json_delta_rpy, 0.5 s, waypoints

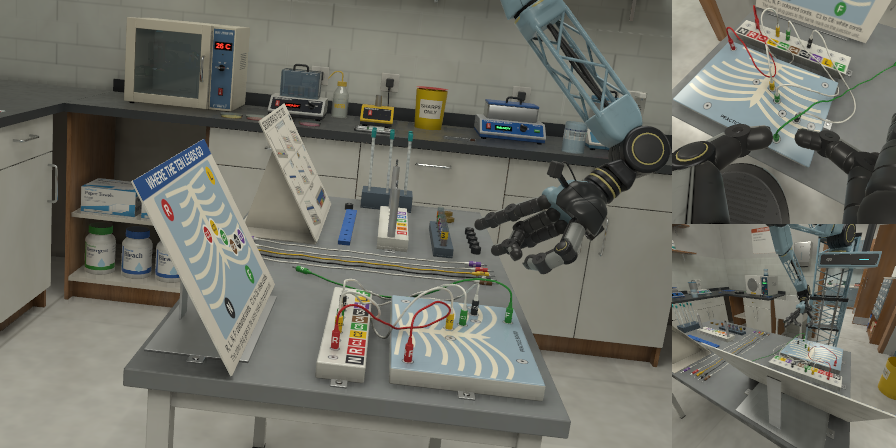R 382 -161 932, 71 13 -69, 19 -98 1, 24, tips 0 -25 158, 30 125 157, 0 22 160, -30 119 162. Camera 909 1137 1298, -15 -96 -24, -99 13 9

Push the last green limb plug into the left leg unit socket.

{"arm": {"position": {"x": 46.3, "y": -39.2, "z": 19.9}, "rotation": {"roll": -4.6, "pitch": 17.6, "yaw": 26.2}, "thumb": {"thumb_x": 0.0, "thumb_y": -0.7, "thumb_z": 0.1}, "index": {"index_x": 0.0, "index_y": 0.4, "index_z": 0.2}, "middle": {"middle_x": 0.0, "middle_y": -0.1, "middle_z": 0.1}, "ring": {"ring_x": 0.0, "ring_y": 5.0, "ring_z": -5.2}}}
